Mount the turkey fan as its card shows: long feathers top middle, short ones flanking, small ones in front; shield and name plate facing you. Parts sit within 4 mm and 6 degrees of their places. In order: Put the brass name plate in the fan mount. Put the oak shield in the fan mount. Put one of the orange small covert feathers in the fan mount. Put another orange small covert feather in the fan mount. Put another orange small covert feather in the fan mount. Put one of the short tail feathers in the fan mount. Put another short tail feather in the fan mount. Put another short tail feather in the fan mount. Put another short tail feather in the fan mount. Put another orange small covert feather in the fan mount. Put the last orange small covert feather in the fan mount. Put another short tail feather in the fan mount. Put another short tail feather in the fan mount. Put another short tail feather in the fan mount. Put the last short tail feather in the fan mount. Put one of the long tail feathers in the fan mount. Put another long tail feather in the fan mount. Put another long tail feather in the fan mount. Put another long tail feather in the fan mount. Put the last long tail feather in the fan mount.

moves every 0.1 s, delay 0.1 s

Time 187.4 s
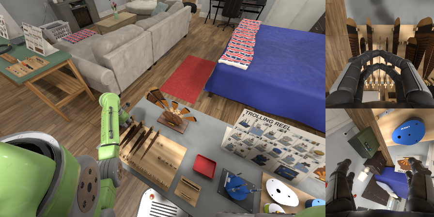C553 R694634227564577498450544575126t518426647i518574647m482574647r482426647e587624230 L442672351506599510584501446000t518505645i518494646m482494646r482505645e452622270 E512552

L534478491501514497500
L541481488501516497500
L546484487500517496500
L549489486500517496500
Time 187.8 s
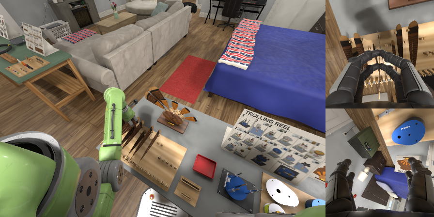C553 R694634227564577498450544575126t518426647i518574647m482574647r482426647e587624230 L456662348511599511572500431000t518505645i518494646m482494646r482505645e454618267 E512552

L549493487500518496500
L549497487500518495500
L550499487500518495500
L550500487500518495500
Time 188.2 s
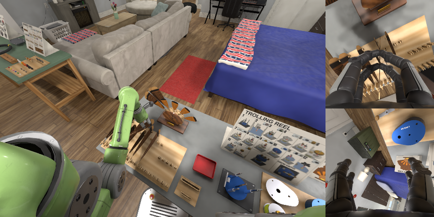C553 R694634227564577498450544575126t518426647i518574647m482574647r482426647e587624230 L478659343518598508552497414000t518505645i518494646m482494646r482505645e456616264 E512552

L551500486500518495500
L550500486500518495500
L550501486501518495500
L550501486501517495500
